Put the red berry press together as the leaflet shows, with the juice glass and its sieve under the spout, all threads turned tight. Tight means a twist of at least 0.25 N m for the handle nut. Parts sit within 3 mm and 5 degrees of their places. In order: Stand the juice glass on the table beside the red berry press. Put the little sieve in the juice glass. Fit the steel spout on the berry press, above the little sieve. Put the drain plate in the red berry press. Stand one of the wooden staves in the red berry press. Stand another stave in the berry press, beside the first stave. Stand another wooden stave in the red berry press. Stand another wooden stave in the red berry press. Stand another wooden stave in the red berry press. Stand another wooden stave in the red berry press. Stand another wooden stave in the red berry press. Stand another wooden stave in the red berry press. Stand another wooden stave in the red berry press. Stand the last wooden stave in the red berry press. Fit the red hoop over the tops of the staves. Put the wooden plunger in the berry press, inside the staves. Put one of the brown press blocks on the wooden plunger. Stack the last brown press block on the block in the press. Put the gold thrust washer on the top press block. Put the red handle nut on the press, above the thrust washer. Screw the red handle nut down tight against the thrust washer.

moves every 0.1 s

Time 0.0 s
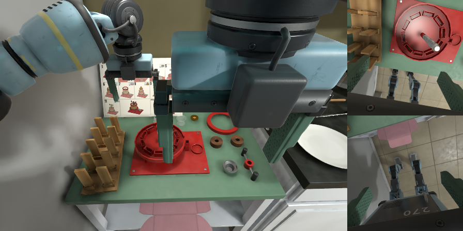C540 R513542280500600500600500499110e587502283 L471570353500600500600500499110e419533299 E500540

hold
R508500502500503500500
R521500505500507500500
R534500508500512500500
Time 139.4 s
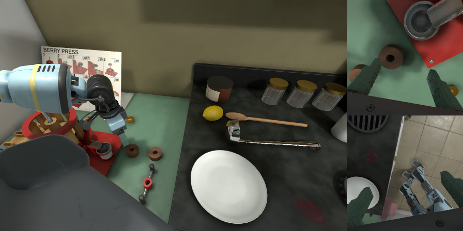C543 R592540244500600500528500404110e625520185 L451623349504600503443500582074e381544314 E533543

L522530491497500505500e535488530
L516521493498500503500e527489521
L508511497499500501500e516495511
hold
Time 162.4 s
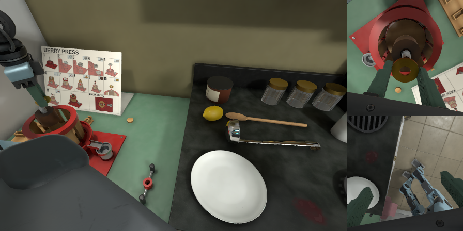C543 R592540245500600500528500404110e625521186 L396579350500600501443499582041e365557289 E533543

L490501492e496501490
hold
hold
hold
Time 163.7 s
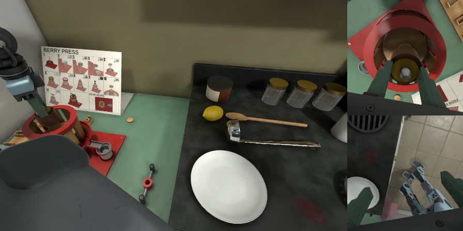C543 R592540244500600500528500404110e625521185 L395587348500600501443499582041e362556282 E533543

hold
L500501500499501500517
hold
L500501499500500500500
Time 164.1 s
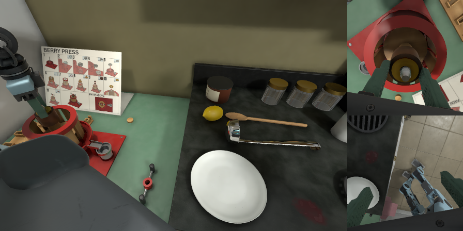C543 R592540244500600500528500404110e625521186 L395587348500600500444500583056e362556283 E533543

hold
L500498500
L500493501
L503489501500499500489
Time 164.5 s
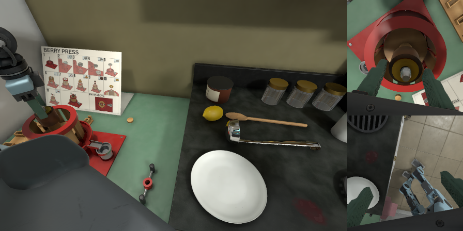C543 R592540244500600500528500404110e625521186 L395586348500600500444500583058e362556283 E533543

L518487503500496500500
L535487505500494500500
L547492505500491500500
L552498502500490500500
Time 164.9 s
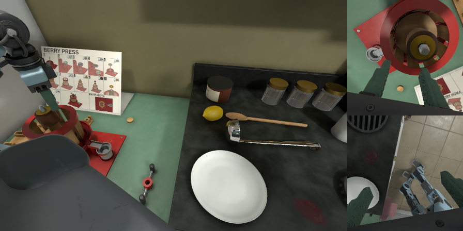C543 R592540244500600500528500404110e625521186 L408581350500600500436500577047e365552291 E533543

L553500494500489500500
L552500487499489499500
L552501482500489499500
L550504479500490500500
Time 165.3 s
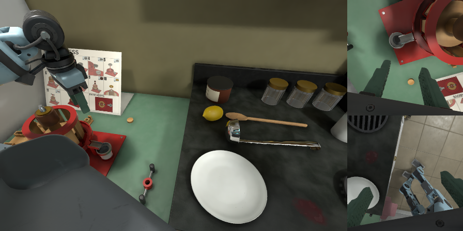C543 R592540244500600500528500404110e625521186 L431581345500600500425500566047e371547302 E533543

L547512476500489499500
L543519476500488499500
L538528476499489499500
L533535476499490499500
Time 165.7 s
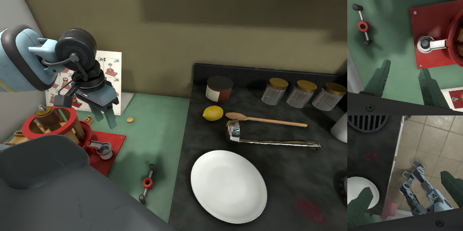C543 R592540244500600500528500404110e625521186 L450590334500600500415500552047e378542310 E533543

L530539477500489499500
L529540477500489500500
L529540477500490500500
L529540477500490499500e534491526
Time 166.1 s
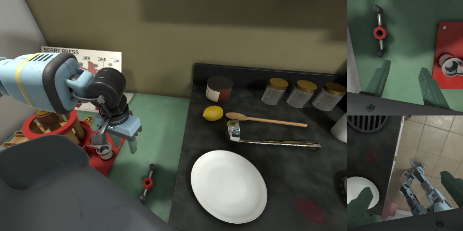C543 R592540244500600500528500404110e625521186 L464607324499600500407499538047e388540320 E533543

L528540477500490499500e542487527
L527538478500490499500e549486527
L523532481500491499500e545490522
L517525486500493500500e537496516
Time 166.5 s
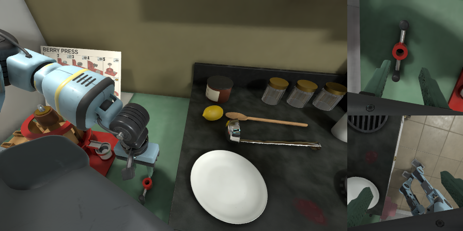C543 R592540244500600500528500404110e625520186 L475623314500600500403500524047e408534331 E533543

L510513493e521498508
Le507501502
L500500500500500499500
L500500500
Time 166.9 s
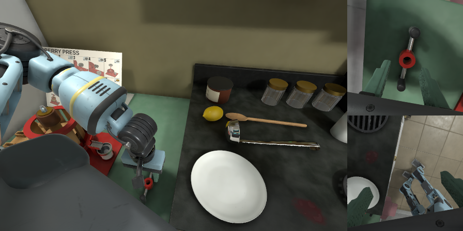C543 R592541245500600500528500404110e625521186 L478628313500600500402500521047e414535334 E533543

L500502500
L498507501500499500500e504498501
L496514501e508497502
L498518501e509501504
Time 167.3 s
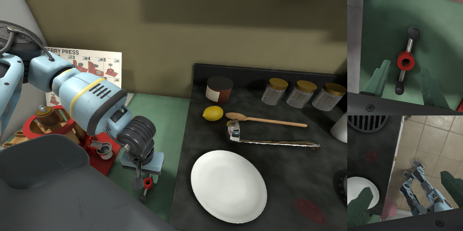C543 R592541245500600500528500404110e625521186 L477631313500600500402500520047e415535334 E533543

L499519501
L499518500e510504504
L500514500e514498503
L500510500e511500502
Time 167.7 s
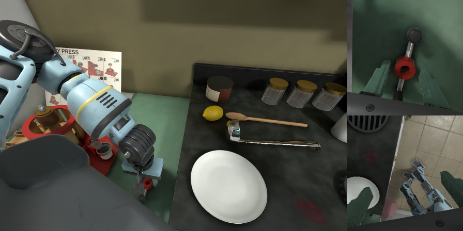C543 R592540245500600500528500404110e625521186 L477638313500600500402501520047e421536336 E533543

hold
hold
L500499500500500500460
L500499500500500500460
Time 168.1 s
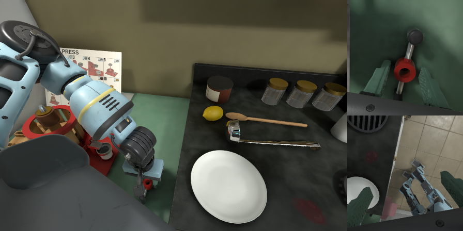C543 R592540245500600500528500404110e625521186 L477639313500600500402500520043e421536336 E533543

L500500500500500500460
L500500500500500500468
hold
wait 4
L500494500
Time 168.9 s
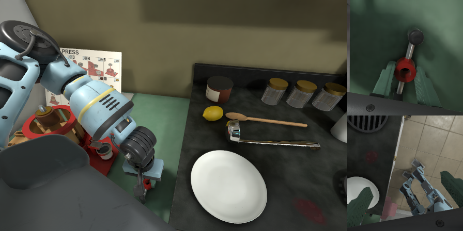C543 R592540245500600500528500404110e625521185 L477639313500600500402500520032e421536336 E533543

L499486500
L493474503
L485463507
L478458510
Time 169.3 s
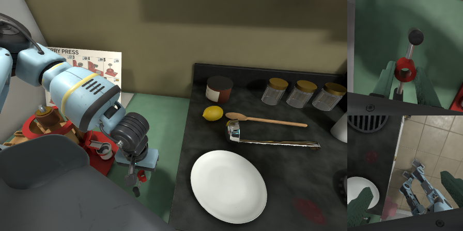C543 R592540245500600500528500404110e625521185 L472626315501600500402501520032e412529332 E533543

L474457512
L473458512
L473458512500499501500
L473458512e454524468
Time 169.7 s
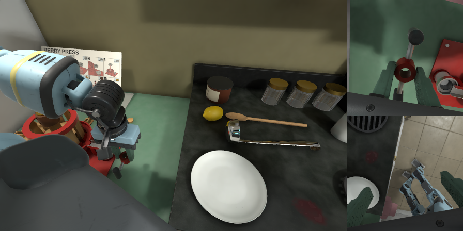C543 R592540245500600500528500404110e625521185 L460607320501600500402501519032e389528319 E533543

L473458512
L472458512
L472458512
L471460513
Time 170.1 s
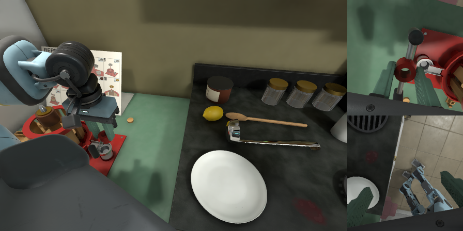C543 R592540245500600500528500404110e625521186 L448589326501600500402501519032e375544307 E533543

L470464514
L472473513
L476484511
L477489511
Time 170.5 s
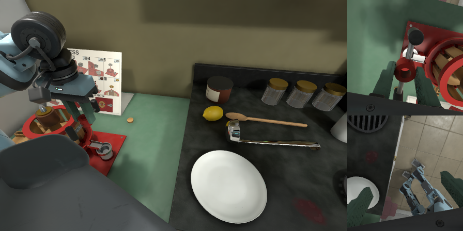C543 R592540245500600500528500404110e625521185 L437579331501600500402501519032e372555303 E533543

L478490511e495505492
L477494511e490496487
L476498510e489495485
L476498510e491498486
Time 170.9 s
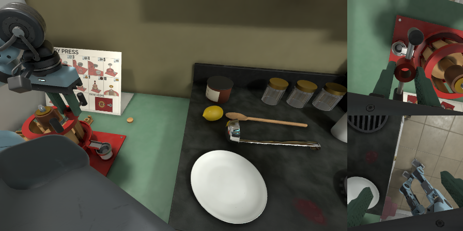C543 R592540244500600500528500404110e625521185 L426576335500600499402500519032e369555297 E533543

L474498512501500500500e492499486
L465499516e490498482
L456500519e490500481
L453499520e493497486
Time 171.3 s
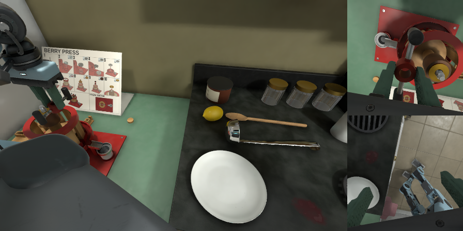C543 R592541245500600500528500404110e625521186 L410576343501600500402501519032e365555291 E533543

L454500520e494497488
L463499516
L474498512501499501500
L486500506
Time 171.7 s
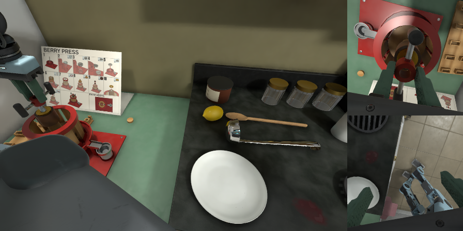C543 R592540244500600500528500404110e625521185 L395576349500600500402500518032e364554287 E533543

L496500502500500500500
hold
L501499500
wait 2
L500501499
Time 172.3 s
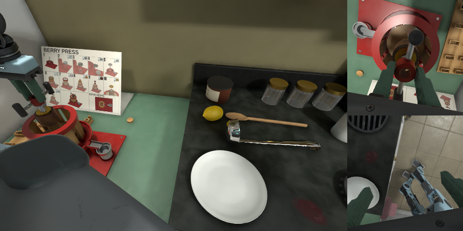C543 R592540244500600500528500404110e625521185 L395576349501600500402501518032e363554287 E533543

L500503498
L500506498
L500509499
L500508499500514500500
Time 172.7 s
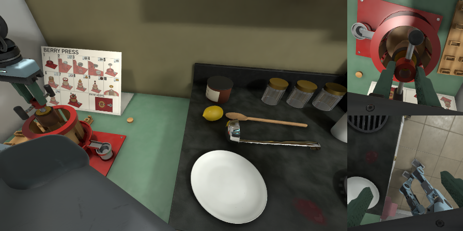C543 R592540244500600500528500404110e625521186 L395579348500600500402500518032e363555285 E533543

L501504499500536500500
L501502499499550499500e499497499
L501502499499554499500
L501502499499554500500
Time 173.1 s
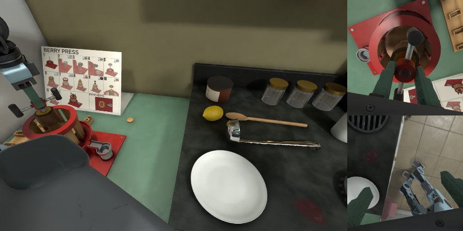C543 R592540244500600500528500404110e625521186 L395579348500600500434500575032e363555285 E533543

L501502499499554500500
L501502499499554500500
L501502499499555499500
L501500498499540499500e499497499
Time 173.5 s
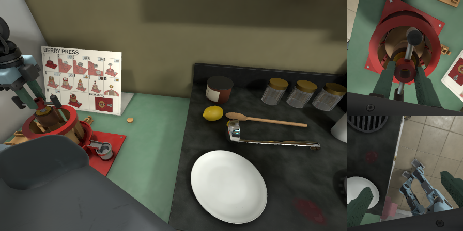C543 R592540244500600500528500404110e625521186 L395579349500600500509500600032e363555285 E533543

L501497498499518500500
L501496498
hold
hold
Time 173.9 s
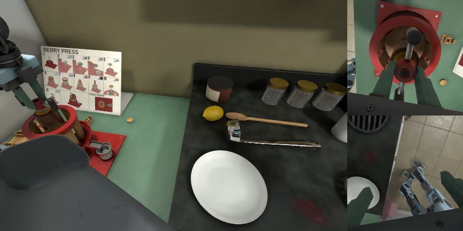C543 R592540244500600500528500404110e625521185 L395579348500600500525500597032e363554285 E533543

L502496498500501500510
hold
hold
hold
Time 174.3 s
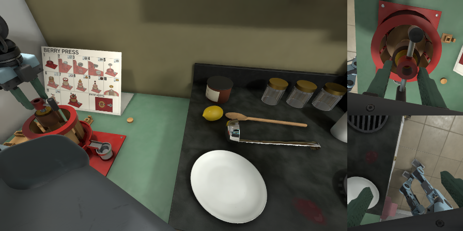C543 R592540244500600500528500404110e625521186 L395578348500600500525500597042e363554285 E533543

L500498502
L502489505
L507483508500500500460e503488513
L516492514500500500460e506486516
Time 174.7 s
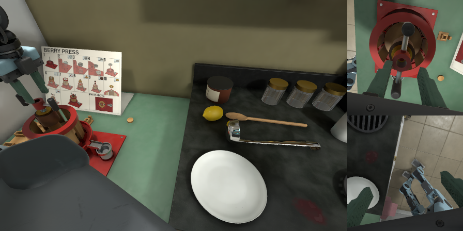C543 R592540245500600500528500404110e625521186 L398574351500600500525500597042e364552289 E533543

L523505516500500500460e507490517
L528510502
L527508484
L512503467
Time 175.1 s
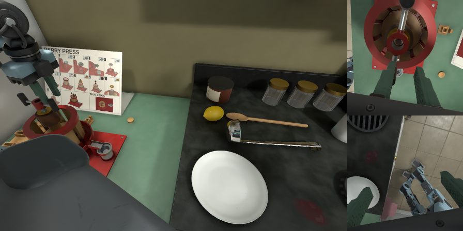C543 R592540245501600500528500404110e626521185 L406577349497600500526500597023e367550292 E533543

L504503458500500497470
L493503459e486515462
L481503465e488511462
L470503476e492506467
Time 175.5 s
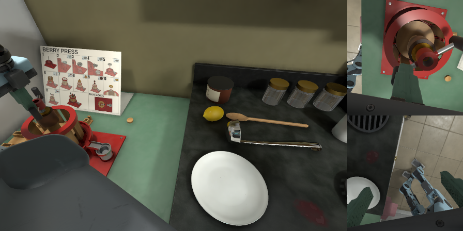C543 R592540244500600500528500404110e625521184 L396577337499600502526498597000e361555277 E533543

L463503488e495502478
L461500514e499497498
L468502534e503493516
L483502544
